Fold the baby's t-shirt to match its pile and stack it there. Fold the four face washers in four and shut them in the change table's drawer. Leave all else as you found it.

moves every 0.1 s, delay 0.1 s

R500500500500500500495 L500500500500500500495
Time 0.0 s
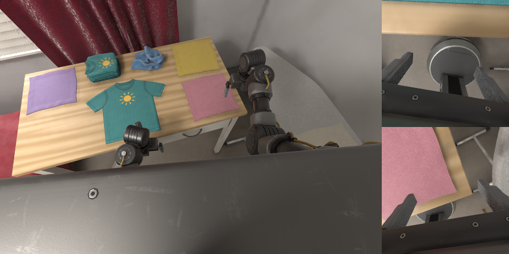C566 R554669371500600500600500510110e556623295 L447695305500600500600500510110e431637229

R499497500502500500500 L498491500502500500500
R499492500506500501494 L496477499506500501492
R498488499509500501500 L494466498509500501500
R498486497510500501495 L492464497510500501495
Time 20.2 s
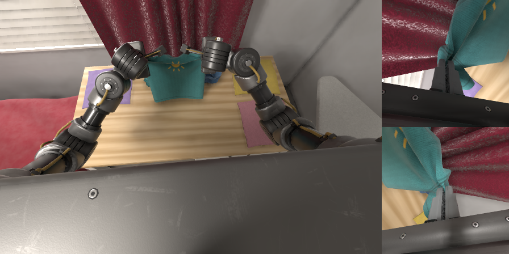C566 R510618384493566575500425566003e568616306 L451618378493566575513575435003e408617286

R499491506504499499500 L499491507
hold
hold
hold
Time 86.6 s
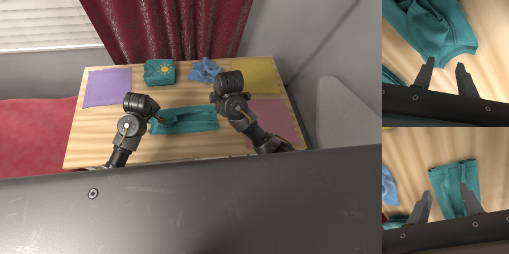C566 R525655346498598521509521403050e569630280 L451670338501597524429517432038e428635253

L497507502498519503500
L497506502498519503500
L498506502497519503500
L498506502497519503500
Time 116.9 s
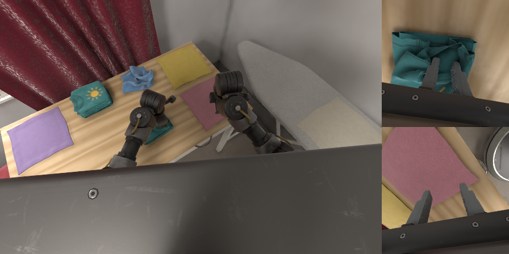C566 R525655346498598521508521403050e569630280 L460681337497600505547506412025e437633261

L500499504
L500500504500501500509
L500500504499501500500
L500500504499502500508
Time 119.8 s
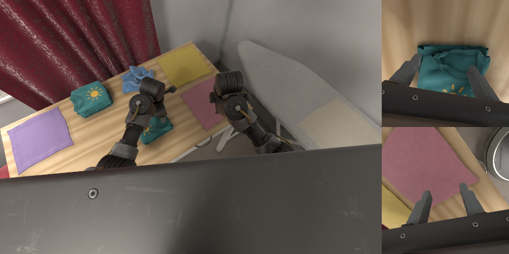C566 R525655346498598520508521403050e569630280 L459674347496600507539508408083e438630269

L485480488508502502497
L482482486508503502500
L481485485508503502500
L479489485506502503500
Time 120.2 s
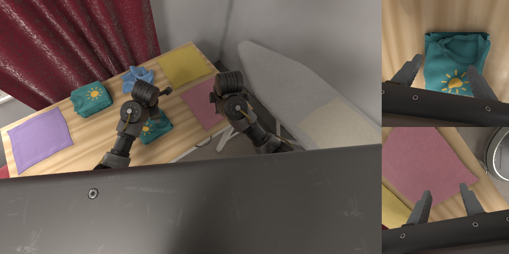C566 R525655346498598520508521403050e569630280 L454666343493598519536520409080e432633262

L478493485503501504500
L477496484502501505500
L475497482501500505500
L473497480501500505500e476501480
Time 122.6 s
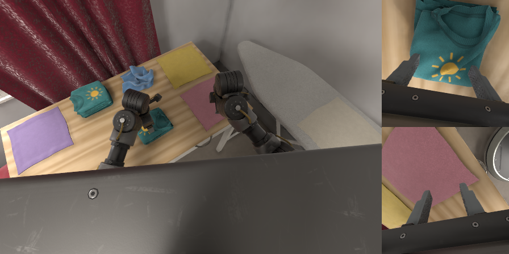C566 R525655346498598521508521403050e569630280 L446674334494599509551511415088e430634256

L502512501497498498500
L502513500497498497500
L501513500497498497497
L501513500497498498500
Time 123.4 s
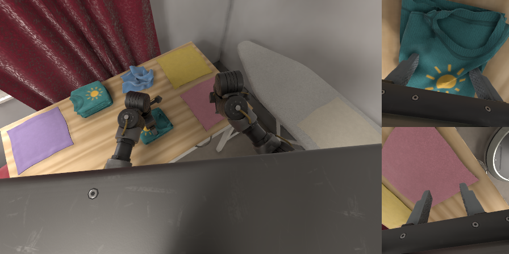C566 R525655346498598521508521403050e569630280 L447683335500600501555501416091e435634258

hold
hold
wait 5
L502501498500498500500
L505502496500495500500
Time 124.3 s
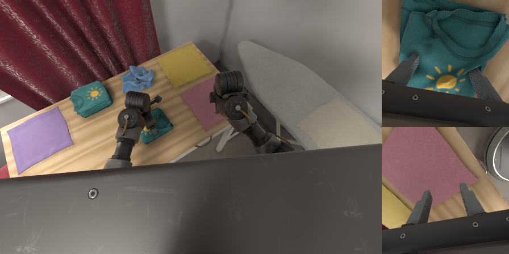C566 R525655346498598521508521403050e569630280 L447683335500600500556500417090e436634258

L507501495500492500500
L507501495500491500500
L508501494500491500500
L508501494500491499500
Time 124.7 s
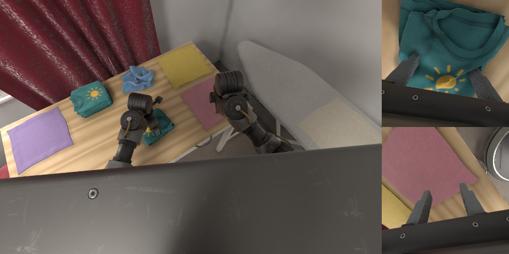C566 R525655346498598521508521403050e569630280 L450684333500600501564501423090e435634257

L509500494500490499500
L509500494500490499500
L510500494500490500500
L510501494500489499500
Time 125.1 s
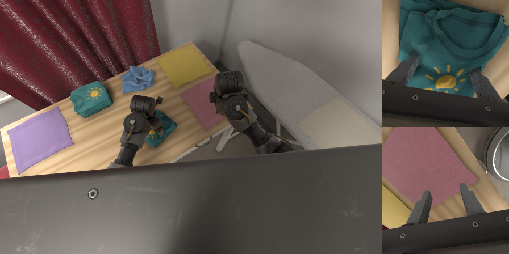C566 R525655346498598521508521403050e569630280 L453684331500600501574500433090e436634255

L510501493500488499500
L511500493500488499500
L511500492501488499500
L511500493501488499500
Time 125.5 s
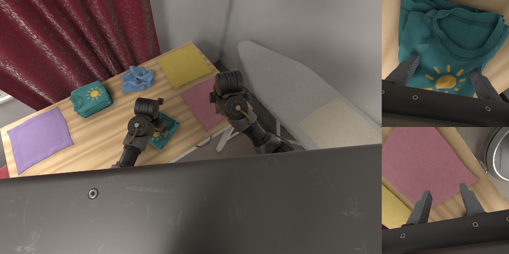C566 R525655346498598521508521403050e569630280 L457683328501600501584500446090e436635253

L512501492501487499500
L511500493501488499500
L507501495501492499500
L503501498
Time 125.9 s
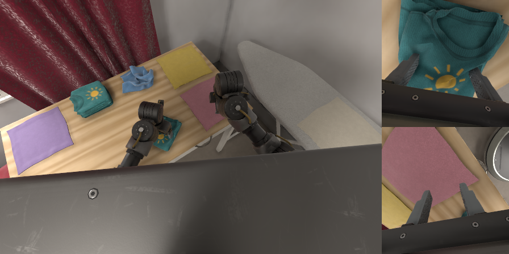C566 R525655346498598521508521403050e569630280 L462683325501600503592500461090e435635251

hold
hold
L505501497500495500500
L509502494501489500500
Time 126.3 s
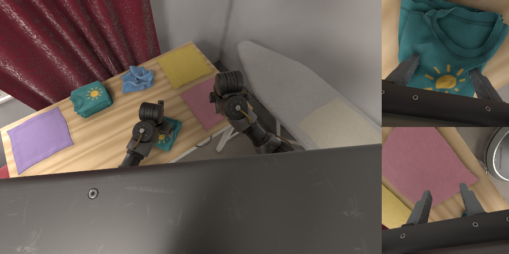C566 R525655346498598521508521403050e569630280 L462684325501600504593500462090e435635250

L512502492502486499500
L512501491502486499500
L513500491502487499500
L512501492502486499500
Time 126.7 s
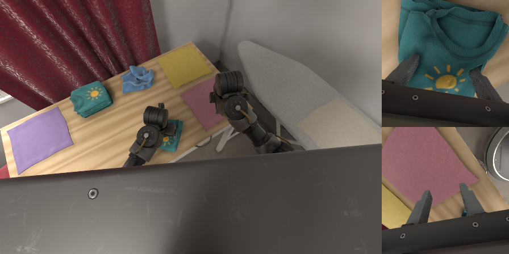C566 R525655346498598521508521403050e569630280 L467684322501600507598501480090e433636249

L512501493502486499500
L512501492502486499500
L513500492503487499500
L512501492503487500500
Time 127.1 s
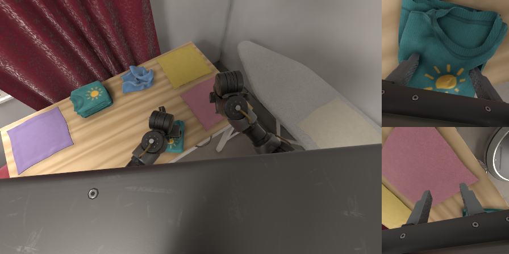C566 R525655346498598521508521403050e569630280 L471684319500600510600500499090e431636249

L512501492503487500500
L512501492503487500500
L511500493503487500500
L511501493503487500500
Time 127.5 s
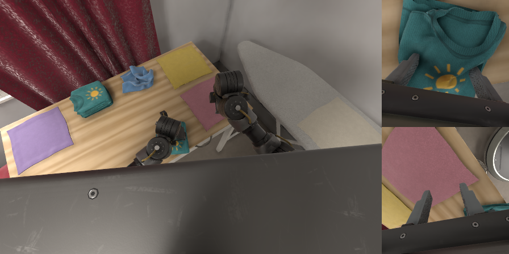C566 R525655346498598521508521403050e569630280 L476684316497599514599501517090e427635251

L511501493503488500500
L511501493503489500500
L510500494503489500500
L510500494502489500500
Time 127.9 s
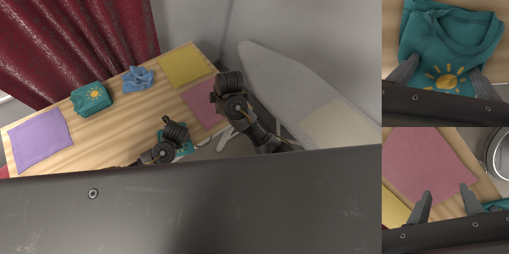C566 R525655346498598521508521403050e569630280 L480684313493598518595500533090e425634256

L509501494502490500500
L509501494502490501500
L509500494503491501500
L509500495503491501500
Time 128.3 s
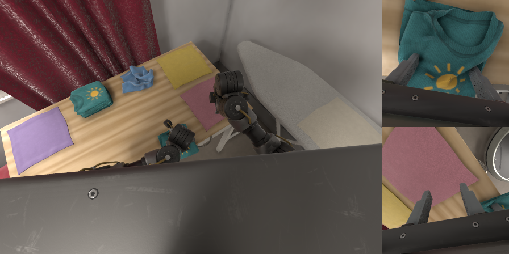C566 R525655346498598521508521403050e569630280 L484683311489597520589501546090e425632262

L508501495502492501500
L507501496502493500500
L504500497501496500500
hold
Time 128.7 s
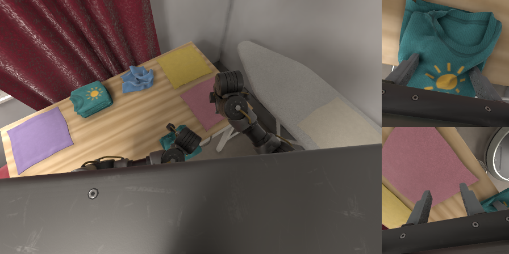C566 R525655346498598521508521403050e569630280 L486683309486597522584500554090e426631267

L501501500
hold
hold
R500500500506500501500 L500495500501500500500
R500501500512500502503 L499489500502500501500
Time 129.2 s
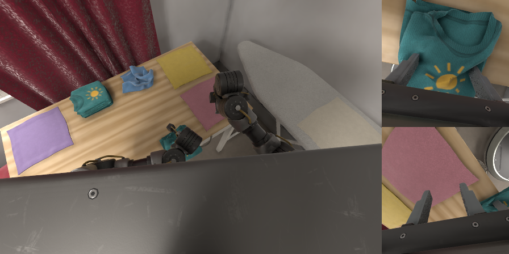C566 R525655346498598521508521403050e569630280 L487683309485597521584501555090e427631267

R501501499515500503500 L499486501503500501500
R500500499515500503504 L498486501503500502500
R499501498515499503500 L496487501503500502500
R499502498515499503500 L495488501503500502497
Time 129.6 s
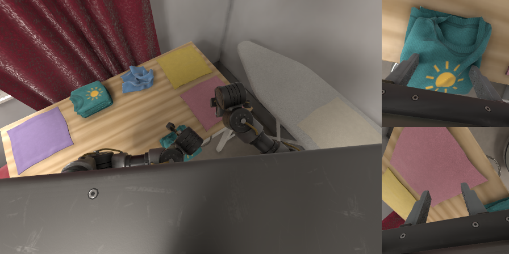C566 R525655346494591540507541409054e577631275 L486678309483595525584500555090e424628273

R499502498515500503500 L493488500505501503500
R498501499515500503503 L491489500507502504495e490484527
R497500499513499503500 L488491500507502504500e490484525
R498501498509499503500 L488494500506501503500
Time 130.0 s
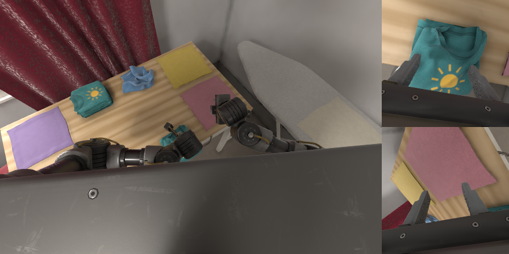C566 R524656346491581558506559419057e593626277 L483673309480592533585499553085e421623282

R495501497507499503500e515468545 L488495499504501503500
R497501496506499502500e504464552 L488495498504501503497
R498502496507500501500e489464559 L486495498504501503500
R501502497507500501500e478473548 L484495499505501503500
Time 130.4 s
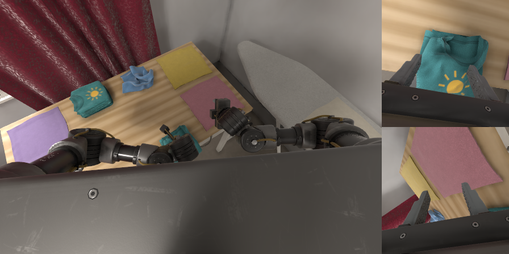C566 R524657345488573567504568426057e601612296 L478671309476589540585499552082e417618288

R498501498507499502500e481507504 L483495499505502503500
R501502499509500501503e491535461 L480494498505502503497
R504504496511501501500e497541447 L473493496507502504500
R505503495513500501500e501528456 L466491495508502505497
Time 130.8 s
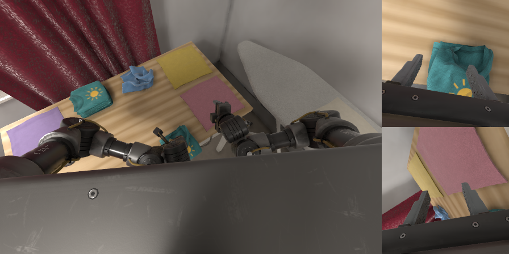C566 R524657344485565574502575434060e596612300 L470669308474584547587499550079e413613293

R502503492510496500500e510513470 L462491496509503505500e477478515
R500504489507492499500e519503476 L460491498509503505497e473481508
R500504483504489499500e524500477 L460491497509502505500e473484503
R501504475503489500500e524499476 L461490497509502506497e475486501
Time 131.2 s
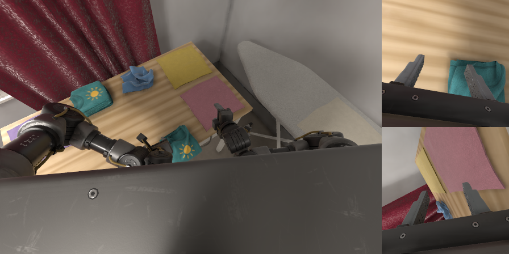C566 R524659340480555581507583445060e599619286 L455666307471576559589499546073e404604300

R502504470504489500500 L463490497509503506500e477488499
R502505467504489500500 L465490498508502505500e476490495
R500506466503489500500 L466491499505500503500e471493489
R499506466503489500500 L466491500503498502495e467495483
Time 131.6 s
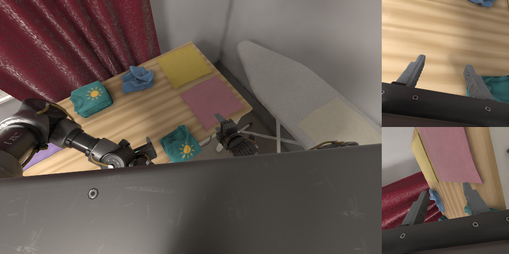C566 R525661328468552579515585450060e607618278 L440661306468566568590500543070e393598300

R498506465504489499500 L466491500502497501500e465494480
R497506465504489499500 L466491501501497501500e468488485
R495507467503489499500 L466491501501497501500e471484490
R493507471503490500500 L466491502502497501495e473483490
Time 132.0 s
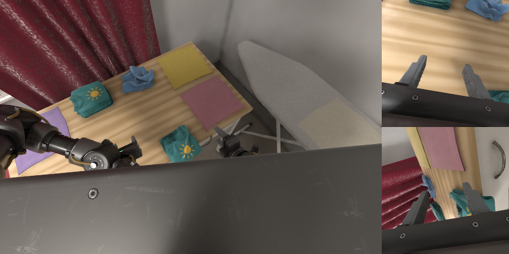C566 R524663314456548576523588457060e613617272 L427658306464564568589500546065e380595294

R490508475504494501500 L466491502502497501500e472484485
R487509476504498502500 L465490503502497501500e471484481
R484510475504500503500e484517473 L464490503501498501500
R483511474504500503500e485517467 L464490503502498501495
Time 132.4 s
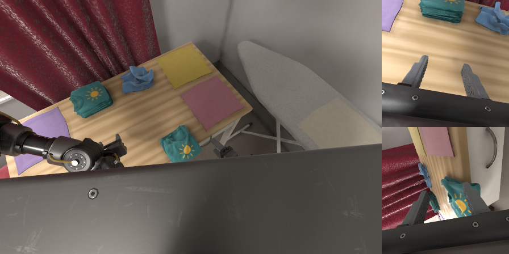C566 R520666304450544575524590464060e612619266 L413654307461562568587500550060e369588288

R482513474504500503500e482516467 L465491503502497501500e476481483
R480514474504500503500e478515468 L464491504502497502500e477482481
R478515474504500503500 L463491504501497502500
R479514476504500502500 L468492504501498501500
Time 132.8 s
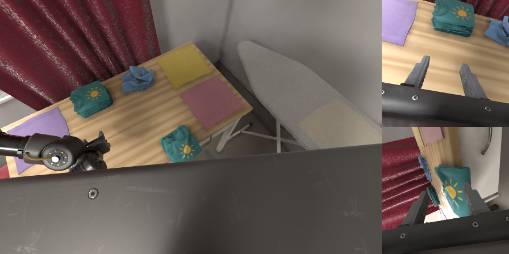C566 R512672293449537577520593469060e604626254 L398650308458559569585500552055e359580282

R487508486 L481495502e488493486
L493499501500499500497e492507481
L500500500e495515479
Le497514480
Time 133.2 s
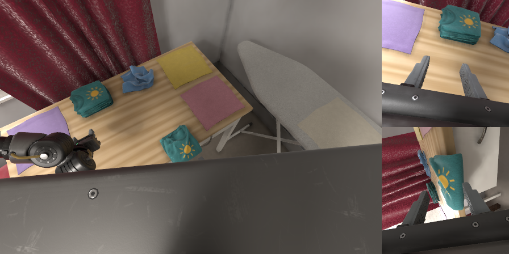C566 R508674288448534578519594472060e598629247 L392648309457559568584500554052e354576276

Le498514481
Le499515482
Le499514482
R499501499 L498499500e499510486
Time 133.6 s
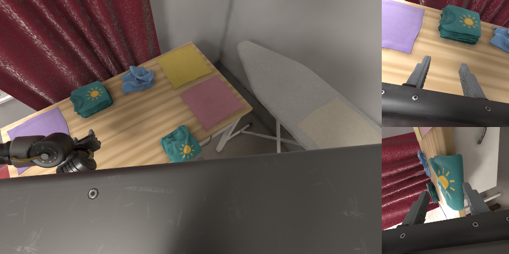C566 R508675288448534578519594472060e598629248 L392649309456559568584500554052e352582268

R497502497500500501500 L496498501e498503492
R495503495501500501500 L494498501501500501500
R494503495e494503490 L492498501
R494504495e495502488 L492498501e497491504
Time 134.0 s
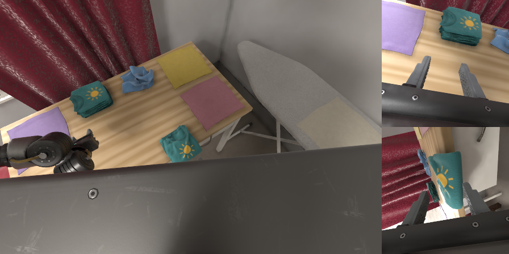C566 R506675287448533579518594472060e597630247 L390648309456558568584500554052e352584264

R494504494501500501500e495502489 L492497502500499500500e497488506
R494504494e494502491 L496499502e498485513
R495504494 L502501502500499499500e503478528
R495503495501500501500 L500500501e507467542
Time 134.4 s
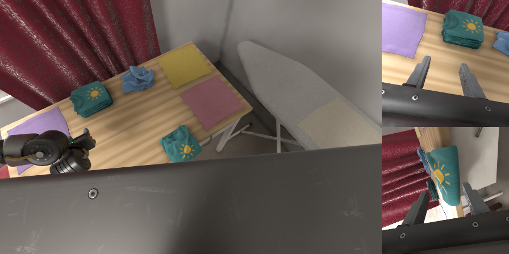C566 R504677285448532579518595473060e595630242 L387647310455558568584500555052e351579267

R495503496 L489495502500499501500e507460543
L486495501499499502500e504471526
Le501487509
hold
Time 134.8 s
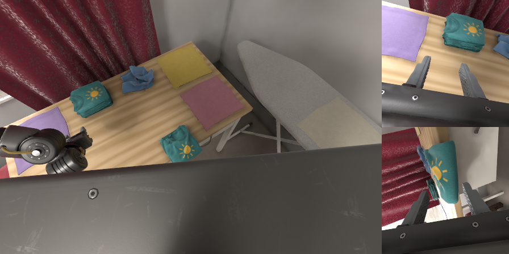C566 R502678283447531579517595474060e592631240 L384646310454558568583501556052e353567281

hold
R500500500
hold
hold
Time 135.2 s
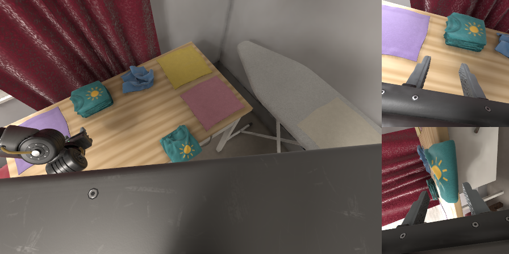C566 R502678284447531579517595474060e592631241 L384646310454558567583501556052e353566282

R500501500
hold
R500500500
hold
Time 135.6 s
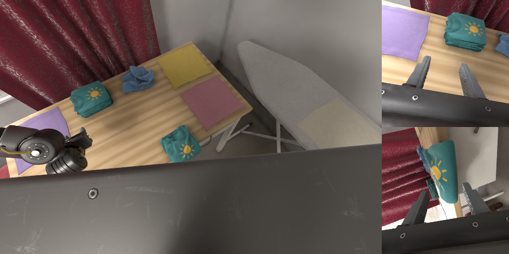C566 R502678284447531579517595474060e592631241 L384646310454558567583501556052e353566282

hold
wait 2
L503501500
L507502502499502501500
L512504503497504501500
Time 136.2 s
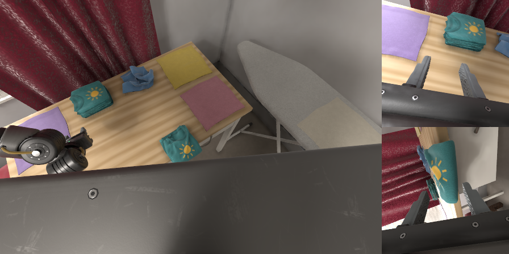C566 R502678284447531579517595474060e592631241 L385647310454558567583501556052e353566282

L517506504495505501500e502510498
L523509504494507500500e503514497
L527510504493509500500e505516499
L532510505493511501500e507517499
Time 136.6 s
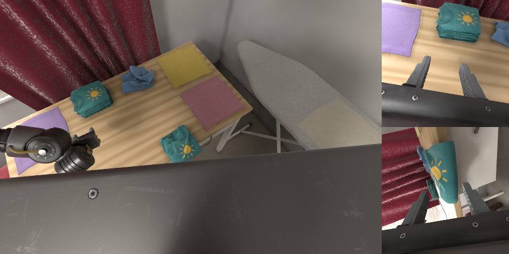C566 R502678284447531579517595474060e592631241 L392649312459562567587506548052e354570281

L537510507492512501500e508520499
L541510507492513501500e509522497
L544509507491515500500e509524495
L547507507492517500500e511526494
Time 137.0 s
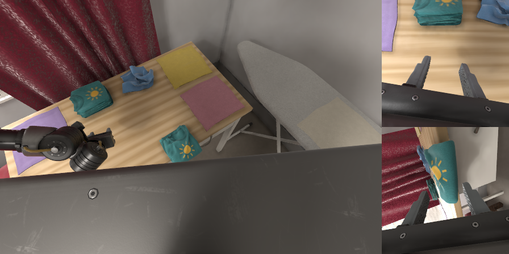C566 R502678284447531579517595474060e592631240 L407654314469569565594512532052e358578281

L548505507492518500500e511528491
L549503508493519500500e512529489
L547500509494519499500e512530487
L545497510496520499500e514530485
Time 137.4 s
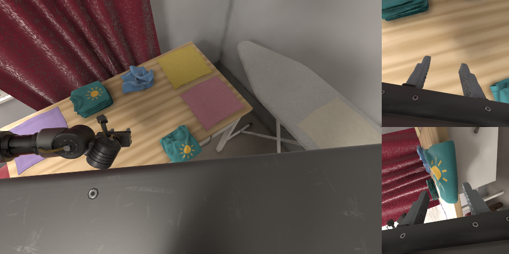C566 R502678284447531579517595474060e592631241 L426656318485576563599514506052e362590277

L541494511497520500500e513531481
L535492512499519501500e514529478
L529490513501519501500e514529475
L521488514503518501500e514526472
